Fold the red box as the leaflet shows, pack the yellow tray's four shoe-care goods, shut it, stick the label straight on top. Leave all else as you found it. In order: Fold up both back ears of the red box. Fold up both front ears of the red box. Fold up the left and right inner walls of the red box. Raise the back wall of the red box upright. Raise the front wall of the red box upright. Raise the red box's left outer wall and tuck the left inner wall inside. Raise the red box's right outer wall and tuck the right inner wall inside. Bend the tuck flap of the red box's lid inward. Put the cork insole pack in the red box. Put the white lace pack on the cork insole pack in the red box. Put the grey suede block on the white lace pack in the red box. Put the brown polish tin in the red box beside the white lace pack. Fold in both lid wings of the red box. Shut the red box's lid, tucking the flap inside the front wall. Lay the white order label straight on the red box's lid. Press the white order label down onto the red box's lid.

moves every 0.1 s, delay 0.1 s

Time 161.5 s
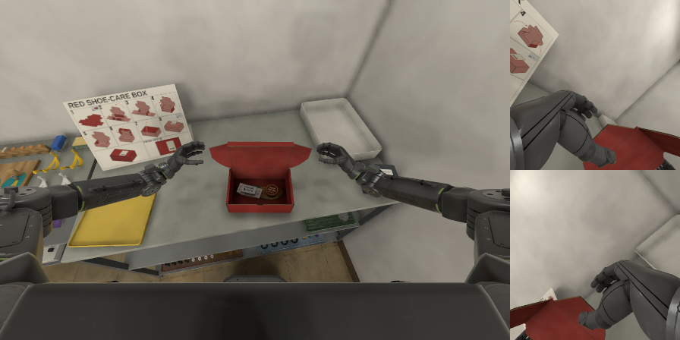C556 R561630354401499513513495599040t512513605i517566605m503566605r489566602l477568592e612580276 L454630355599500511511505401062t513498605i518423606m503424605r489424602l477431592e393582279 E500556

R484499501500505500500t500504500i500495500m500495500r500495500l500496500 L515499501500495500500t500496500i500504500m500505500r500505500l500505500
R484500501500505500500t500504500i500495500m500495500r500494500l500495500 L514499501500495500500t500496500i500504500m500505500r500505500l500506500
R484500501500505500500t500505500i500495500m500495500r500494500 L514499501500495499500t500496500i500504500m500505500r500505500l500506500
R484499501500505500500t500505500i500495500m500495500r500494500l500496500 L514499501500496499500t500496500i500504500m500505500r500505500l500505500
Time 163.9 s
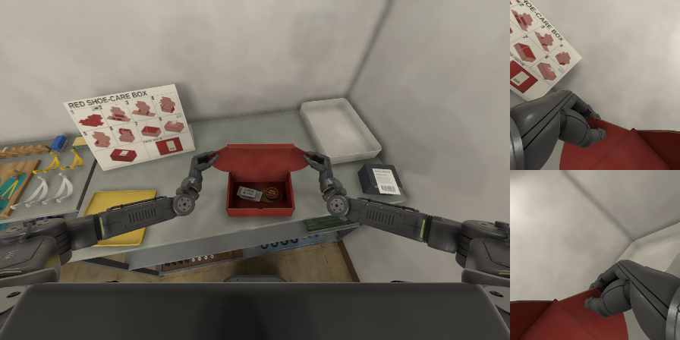C556 R547630351422498562562496578000t513533604i518544605m504543605r490543602l477543593e612592265 L466629352580498560560503420000t513468604i518456606m503457605r489458603l477454592e395596269 E500556

R487500487499523502500 L512500487499477499500t502482492i498513495r502506497
R483500486499523501500 L516500486500477499500r501505498l500501500
R480500486498522501500 L520500485499478499500t501483493e535534490
R476500487498519501500e469532495 L524500486499481499500e538535487
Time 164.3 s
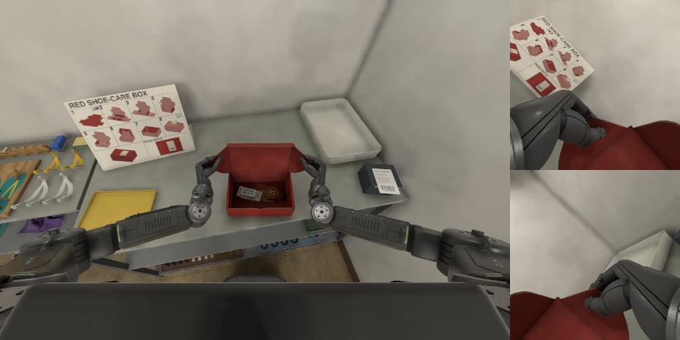C556 R545630348438498578578497562000t514533604i518544605m504543605r490543602l477543593e607599263 L469629349564498576576502436000t513467604i515456606m504457605r489458603l477455592e401603267 E500556

R473500489498515501500e466533491 L527500489498485499500e540534485
R471500493498511501500e464533490 L529500493498489499500e541530486
R471501496498508501500e465529489 L528501495498492499500e539526486
R478506493e473524485 L522506491e531521482
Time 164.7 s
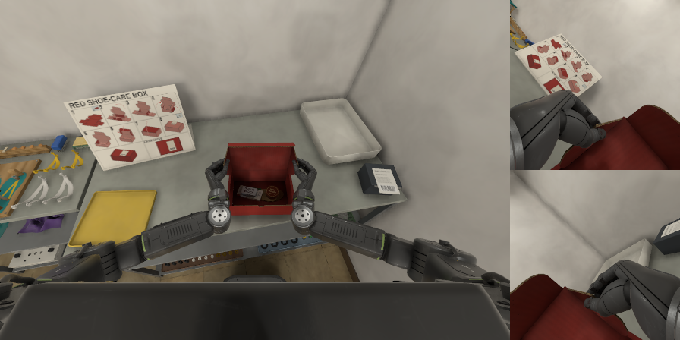C556 R537630345455500589589499545000t513533605i518544605m504545605r489544602l478540592e597609261 L476630346547500588588501453000t513468604i514456606m504456605r489457603l477455592e413614263 E500556

R485512486498501501500e481519479 L516512486498499499500t502481492m500507497r501505498l500501500e521517477
R490518482e488515475 L511518481e514513474
R492522481498498501500e490513474 L509523481498503499500e511511473
R494526484497497501500e490512475 L508526484497503499500e511510474
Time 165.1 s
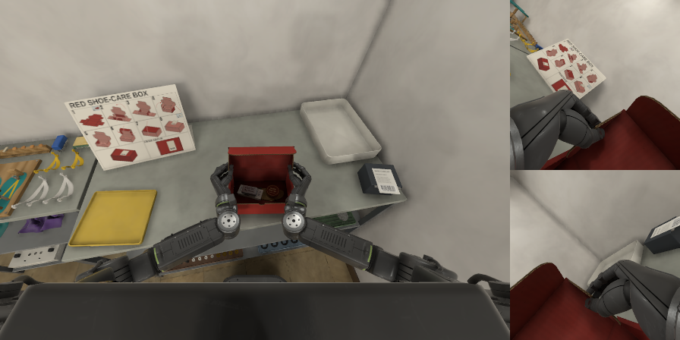C556 R534633341460501592592500540003t512533604i519548606m505550608r489547604l478541592e590616256 L479633342542501591591500458002t512466604i514453607m504451607r488453605l477456592e421620256 E500556

R494528488e489511476 L507528487e512509476
R495529491497497501500e488510478 L506529491497503499500e510506482
R496529493497497501500 L504529493497504499500
R500523494498495501500 L499523495497505499500
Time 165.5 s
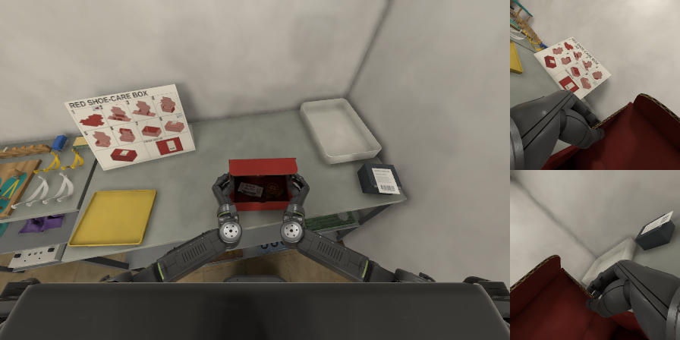C556 R534640337460503591592501540004t511534604i520550607m505551608r489546603l478540592e586619248 L479640337542503591591500458002t512466603i514452607m504451607r488453605l477456592e424623248 E500556

R505514497499494501500t505518492i497484494m499485493r500497499l499500500 L495516497498507499500
R505507498499494501500 L495509499
hold
Rm501489496r501496498
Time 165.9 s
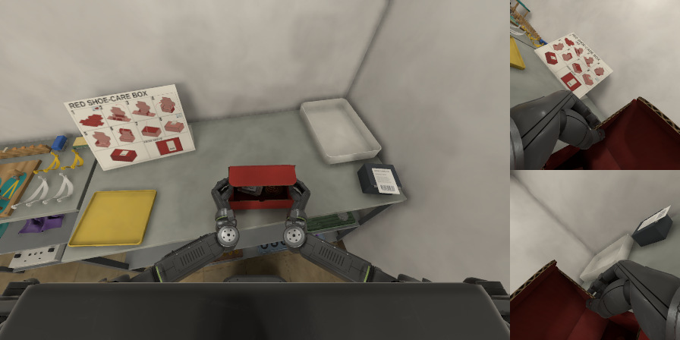C556 R535646335456504590590502543001t511534604i518547606m502548607r489545603l477540592e587620245 L478645336545504589589499455002t512468604i514454606m504452607r489454605l477456592e423623246 E500556

R497501501
Li502514495m499509496l500501500
hold
R499500502r500498499 L499501500t501490497i501507498m500504498r501504498
R502500502 L499499500t499500500i499500500m501500500r500499500l500499500
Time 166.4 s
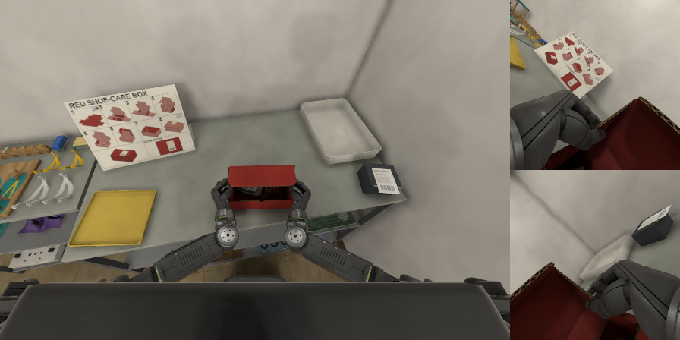C556 R535646334456504590590502544001t511533604i518546606m502548607r489545603l477540592e587619244 L478646336545504589589499455002t513468604i516454607m503452607r489454605l477457592e423623246 E500556

R503500502 L499497500t500501500i499499500m501499500l500498500
R502500501 L500495500t500501500i498499500m501498500r500498500l500497500
L497494490499503499500t500501500i498497500m501498500r500498500l500497500
R500501500i499490496 L493492473498504499500t501501499i498494500m501497499r500497500l500496500
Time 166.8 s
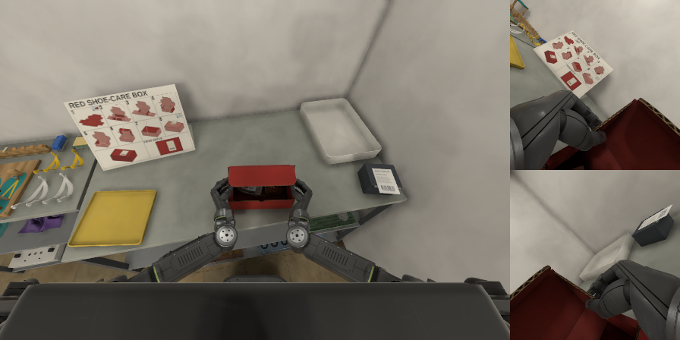C556 R537646335456505589590502544001t512533604i518545605m502547607r489546603l477540592e589619244 L478645335547505588588498453008t512472604i515452607m504451607r489452605l477455592e422622245 E500556

L482493465496508500500t501507499i500487498m500491499r501491499l500491500
L469493472495514500500t502513499i500485498m500490499r501487499l500483500
L462495488493519500500t501520499i501484499m499488499r501484499l499483501e437462498
R501500500501499500500t501521492i500493498m501494497r500499500 L463497503491522499500t501519497i501483499m499487499r500484498l500480500
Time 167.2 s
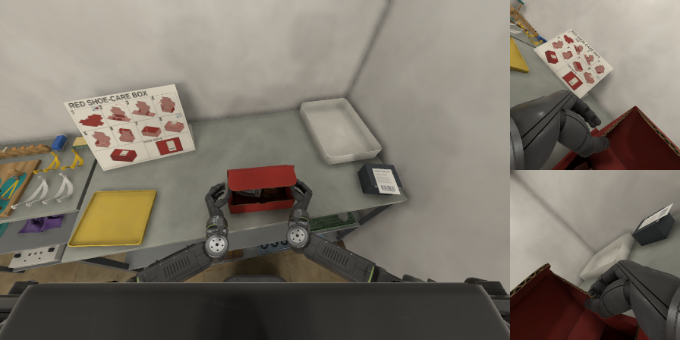C556 R536646334455505589589503545000t513532604i517543605m503545607r489545603l477540592e589619244 L474643327553508584585496447029t512485605i514444606m504443606r489444604l477446592e413619240 E500556

R500500500 L472499514489522498500t500519499i501482500m500485500r500482498l500482498
L482501522487521497500t499515500i501481500m500481500r500482499l500483496
Ri499491496m501492496r500498499 L491501527486520496500t500512498i503484499m500480499r500482500l501489495
L497502530484519496500t500505499m500485499r500489500l501492496
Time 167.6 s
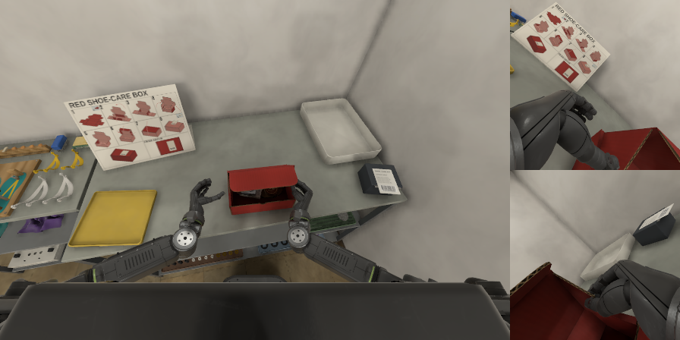C556 R537646335455504589589502545000t513533604i518545606m503546607r489545603l477540592e590618244 L465643329572515568569487429071t513507603i515422606m504425606r489423602l476422591e396606243 E500556

L501503532484518496500t500501500i502495498r500493499l500494497
L503503533483518496500t500498501l499494497
L505503535484518496500
Rt500520491 L506503535483518496500
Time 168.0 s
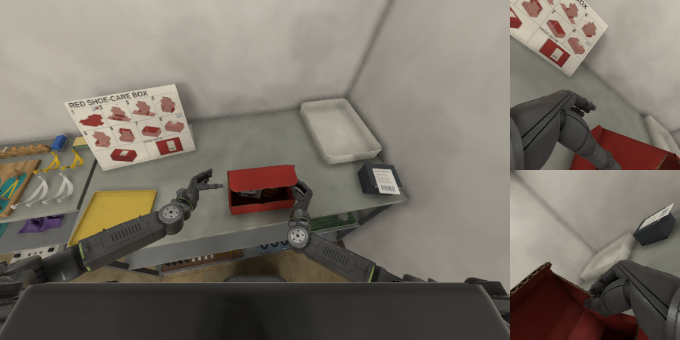C556 R537646335455504589589502545000t513533604i517545605m503546607r489545603l477540592e589618244 L465644339585521548552470420081t513511603i518415606m504410605r489411602l477414587e392599253 E500556

L507503536484518496500l500499499e502465560
L507503536483518496500
L510504536483518497500
L515504536483517497500
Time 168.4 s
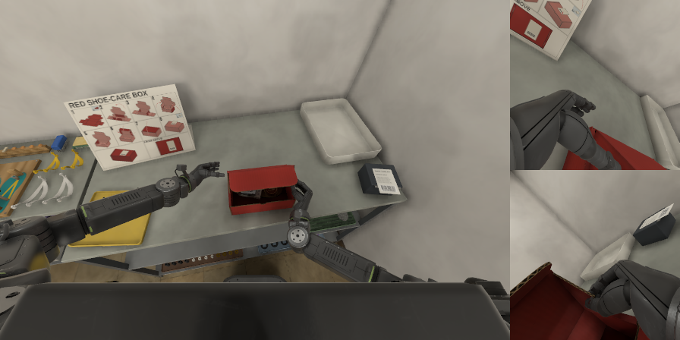C556 R537646335455504589589502545000t512533604i517545605m503546607r489545603l477540592e589618244 L468646349593523528535455418081t513511603i518414605m504410605r489410602l477413586e392590271 E500556

L528502531486515498500e534484551
L545501522490511499500e537494541
L548501509497506500500e530505525
Rt499520491i500491496r501499500 L535502497506502501500e516515504
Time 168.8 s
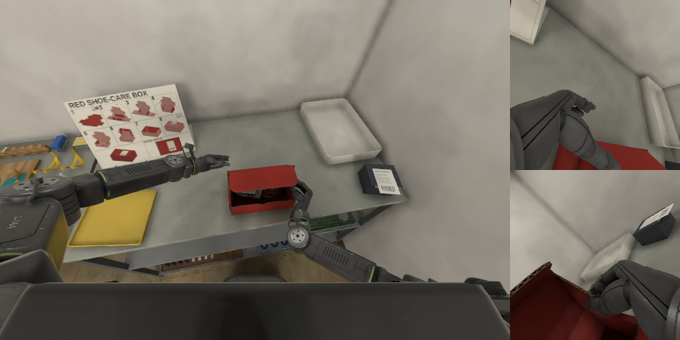C556 R537646334455504589589502545000t512533604i517545605m503546607r489545603l477540592e589618244 L476647360598521504517439423081t513511603i518414605m504410605r489410602l477415587e402584287 E500556

L517501491510500501500
L505500492509500501500
L500499495505500500500
hold
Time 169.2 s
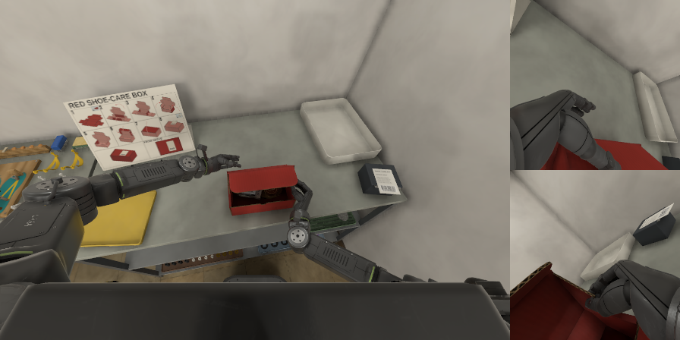C556 R537646334455504589589502545000t512534604i517545605m503546607r489546603l477540592e589618244 L485648359597522503516444419081t513511603i518414605m504410605r489410602l477415587e405588288 E500556

hold
hold
R500498499t499515494i500493498m501494497 L495499492496494500500
R500497499t499505498i500498499m500498499r500499500 L490498485493489499500
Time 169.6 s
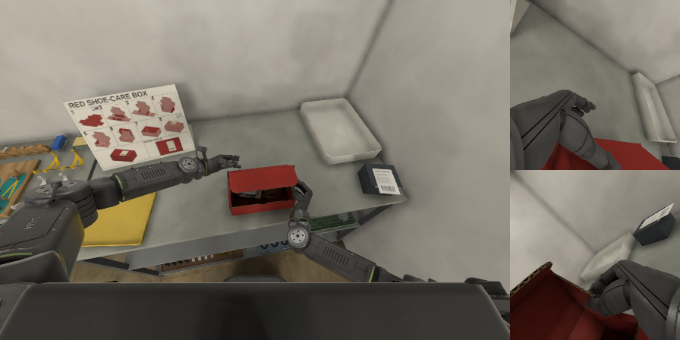C556 R537646334454504589589502545000t512534604i518545605m503546607r489546603l477540592e589618244 L485648358597522504516445418081t513511603i518414605m504410605r489410602l477415587e405589287 E500556

R500495499t500499500i500501500m500501500r500501500 L489498485493488499500
R501495498500498500500t500499500r500502500l500502500
R505494489499492500500t500499500i500502500m500502500r500503500l500503500
R511493482498484500500t500498500i500502500m500502500r500503500l500503500 Ll499498499
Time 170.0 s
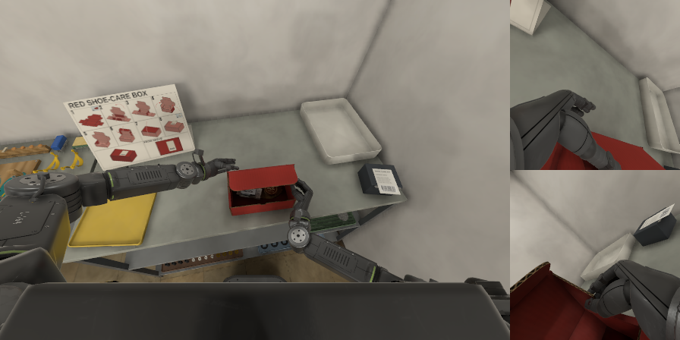C556 R537645334454504589589502546003t512532605i518547606m503548607r489547603l477540592e590618243 L482647355597522513524440424081t513511603i518414605m504410605r489410602l477415587e401583288 E500556

R524492482497478500500t500494500i500505500m500506499r500507500l500506500 Lt499500500l499497498
R534492489496476499500t500488500i500510500m500511499r501507499l499514501
R538492496496476495500t501483499i500515500m500514499r501511499l500520500
R535491499497478491500t501482500i500518500m500515499r500513499l499519501 L501500499
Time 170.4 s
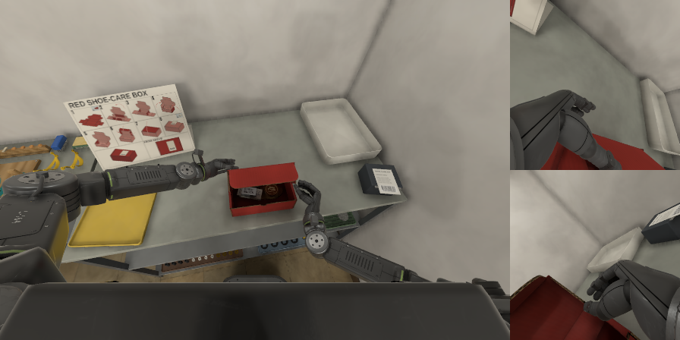C556 R541643330440506580580503560010t512528605i518550606m503551607r489552603l477545592e604609241 L482647355597522514524440424081t514511603i518414605m504410605r489410602l477414587e401582288 E500556

R525489497499481486500t500482500i500519500m500517499r500517500l499521499 Lt498500500
R515487494502485482500t500483500i500518500m500517499r500520500l500518498
R504486491505488479500i500513500m500513500r500515500l501513497
R497486490507490477500r500510499l501507498
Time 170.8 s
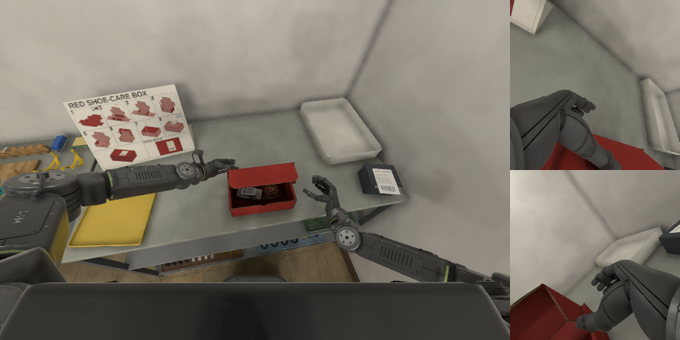C556 R550641328424516563563498577051t512507605i518571606m503570606r490568603l476571593e616595242 L481647355597522513524440424081t514511603i518414605m504410605r489410602l477414587e401582288 E500556

R492485489509491477500m500503500l500504498 Lt497500500
R489485488509492477500
R487486488509493477500
R485486488509494477500
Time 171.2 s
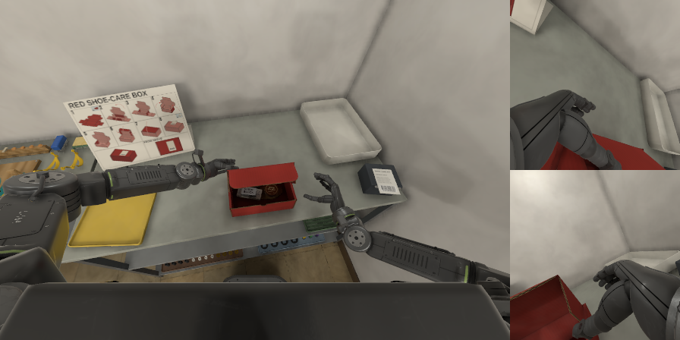C556 R549636325424533555549475583070t512498604i518581606m503580606r490581602l477579590e620590242 L482647355597522513524440424081t514511603i518414605m504410605r489410602l477414587e401582288 E500556

R482487488510494477500e503495504 Lt496500500
R480487488510494478500
R477488488510493478500
R475489488509493477500
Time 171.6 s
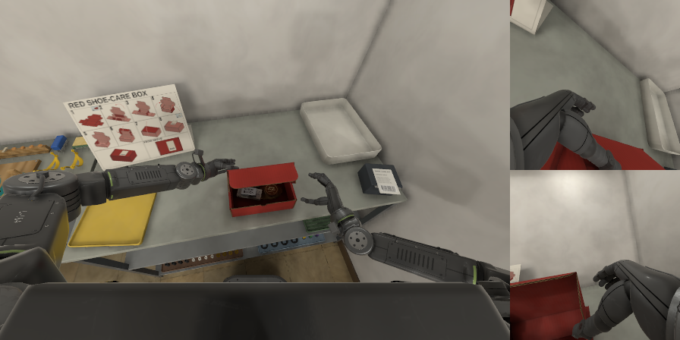C556 R544632321430547555534455582070t512498604i518581606m503581606r490582602l477579590e621588243 L482647355597522513524439424081t513511603i518414605m504410605r489410602l477414587e401582288 E500556

R470490488510493477500
R465492488510494477500
R459494488510494477500
R454495489509493477500 Lt497500500
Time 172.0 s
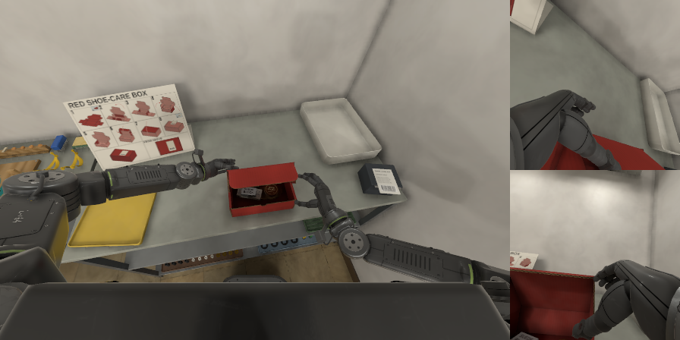C556 R537630318439557555517442579070t512498604i518581606m503581606r490582602l477579590e619590244 L482647355597522514524439424081t513511603i518414605m504410605r489410602l477414587e401582288 E500556

R452496489509493477500i500499500
R450497490509493477500
R449498489510493477500
R447499490509493477500
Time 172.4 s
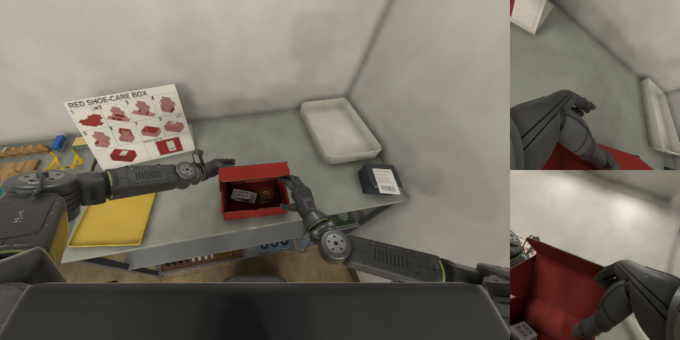C556 R521629314452566558493431572070t512498604i517580606m503580606r490582602l477579590e613599247 L482647355597522514524439424081t512510603i518414605m504410605r489410602l477414587e401582288 E500556

R444504491508494479500
R443510494507495483500 Lt498501500
R457509496505497489500
hold
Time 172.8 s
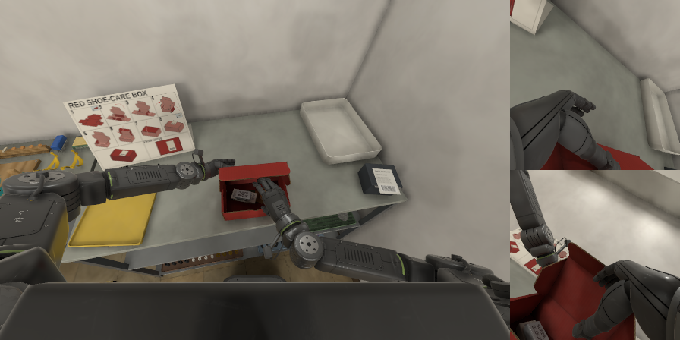C556 R506629312464570561474429565070t512498604i517580606m503581606r490582602l477579590e599610254 L482647355597522514524439424081t512510603i518414605m504410605r489410602l477414587e401582288 E500556

R492501498
hold
hold
Lt499501500
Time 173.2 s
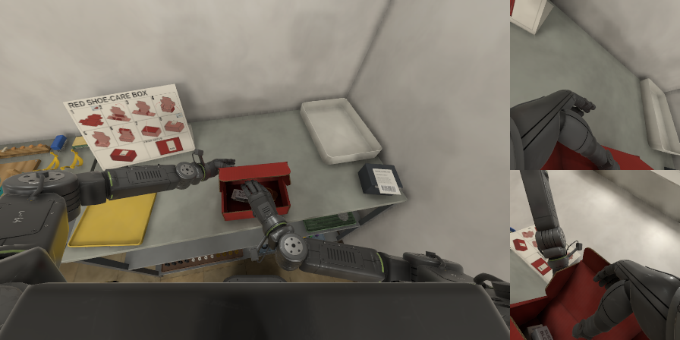C556 R497632312467571563467429563070t513498604i517580606m503581606r490582602l477579590e594613255 L482647355597522514524440424081t512510603i518414605m504410605r489410602l477414587e401582288 E500556

hold
Lt500501500
R501500499
R502500499
hold
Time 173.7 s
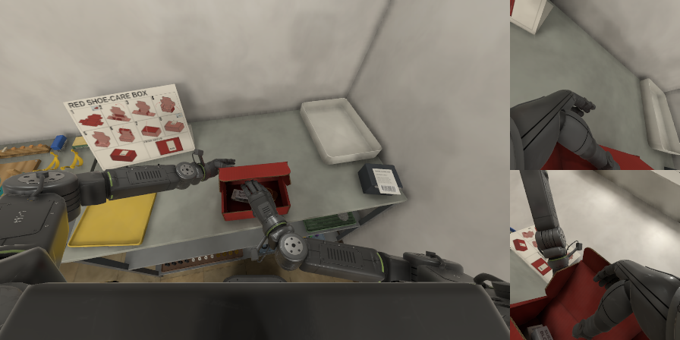C556 R497632312467571563467429563070t513498604i517580606m503581606r490582602l477579590e594613255 L482647355597522513524440424081t512511603i518414605m504410605r489410602l477414587e401582288 E500556

R501500499
hold
Lt501500500
hold
R510500493500500501500t500506500i500496500m500495500r500494500l500493502 L492498498502498500500t500493501i500504500m500506500r500507500l500505503
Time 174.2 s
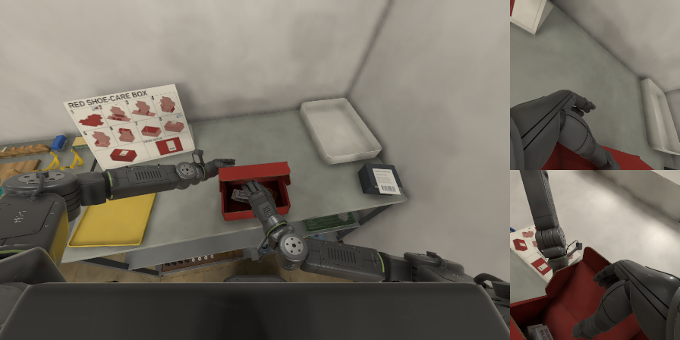C556 R498632312467571563467429563070t513498604i517580606m503581606r490582602l477579590e594613255 L482647355597522513524440424081t512511603i518414605m504410605r489410602l477414587e401582288 E500556

R528500483499501503500t500512500i500490500m500489500r500488500l500488502 L478497497506494500500t500488501i500510500m500511500r500512500l500510505
R543500478498502508500t500512500i500489500m500488500r500487500l499488501 L465495496510491500500t499487501i500510500m500512500r500513500l500510505
R547500479497503514500t500512500i500490500m500488500r500488500l499499499 L458494495513489500500m500512500r500513500l500511503
R543501486496505519500t500504500i500495500m500495500r500495500l499500499 L457493494514488500500i500507499m500512500r500513500l500511501
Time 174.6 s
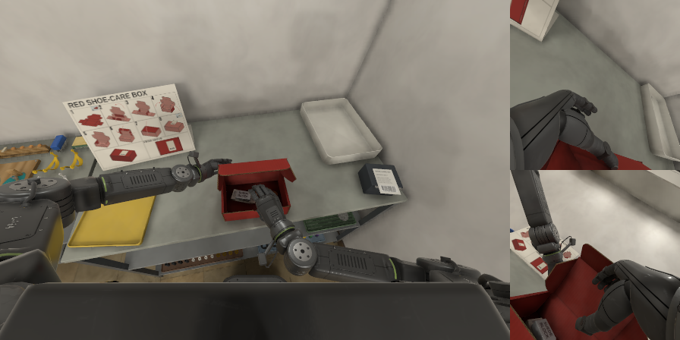C556 R504632308466570562470429564052t513507604i517572606m503571606r490571602l478567593e600610250 L476647354596521519528443423067t513501605i517424606m504420605r489421602l477422591e398584283 E500556

R537502492496505522500t500504500i500496500m500495500r500496500l500499500e526478484 L458493493514487500500t500496498i500510499m500512500r500512500l500505500
R533503497496506523500t500499500i500499500m500499500l500497500 L462494492514487500500t500492499i500511500m500507500r500505500l500503500
R530503499496506523500t500504499i500497499m500497499 L466494490514487499500t500489500i500505500m500505500r500504500l500503500
R529503500495506523500t500501500i500497500m500499500 L471494487514487499500t500498500m500501500l500503500
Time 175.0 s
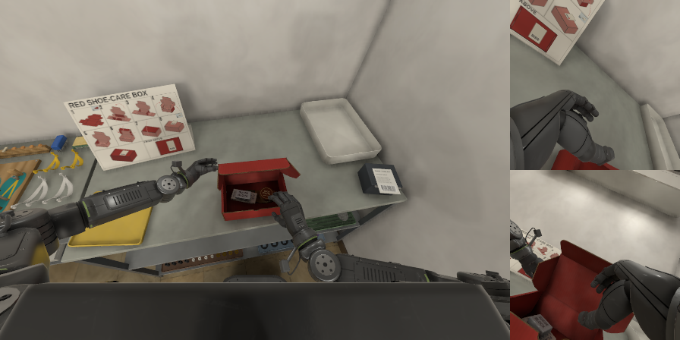C556 R517632305454564562490427568040t513513605i517566606m503565606r490565602l477566592e610602245 L462645354592517535539456419047t512493604i517433605m504433605r489434602l477431592e391590270 E500556

R528502500495506523500t500505500i500497500m500498500 L475493484515488499500t501493500i500504500m500504500
R528502501495506523500t501511498i500494499m500497499 L479492483515488499500t500497500i500501500m500502500
R527503502495507523500t500501500i501500500m501500500 L481492482514488499500t500493500i500503500
R526504503495507523500i500501500m500501500 L483492481514487499500t500499500i500499500
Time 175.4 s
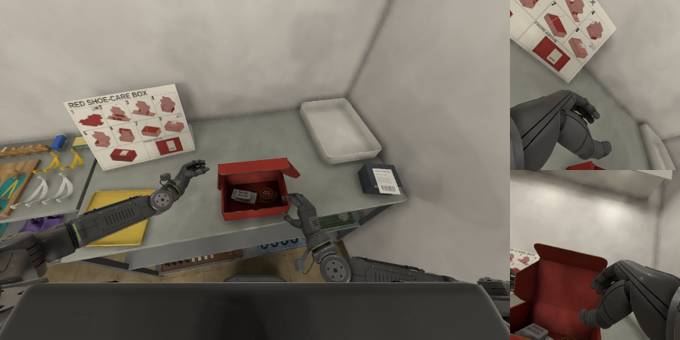C556 R526633305442554562513432572032t513517604i517562605m503562605r490564602l477566592e614598242 L453642350586510550550469419036t513486604i517437605m504436605r489436602l477434592e389593260 E500556

R524505504495506523500t499494501 L484493480514487500500
R523505506496506523500 L485493478514487500500
R522505507496506523500 L486494476514488501500t500501500
R520506508495506523500 L488494472513488502500e500504486
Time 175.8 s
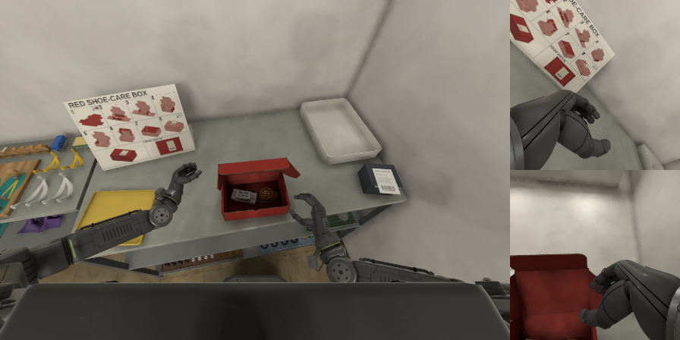C556 R534634307434541563535442574035t512516604i517563605m503563605r490564602l477566592e616596240 L447640344578502562561481423035t513484604i517437605m504436605r489436602l477434592e388595254 E500556

R519507509495506523500 L492494466512487504500e499503485
R518507511495507523500 L499495460510487506500
R517508513495507522500 L508496456507487507500
R515508514495507522500 L518498456504487508500
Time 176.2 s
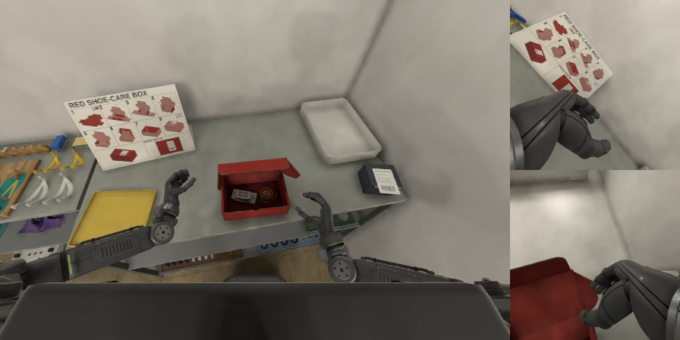C556 R539635310430528566551455573035t512515604i517563605m503563605r490564602l477566592e616596240 L443638336570496571571492430036t513485604i517436605m504436605r489436602l477434592e388596249 E500556

R514509516495506523500 L527500458501487507500e516522477
R513509517495506523500 L536502463500486504500e527532472
R512508518495506523500 L542502468500485501500e541542466
R507506521495506521500 L538502476500486500500e542539469
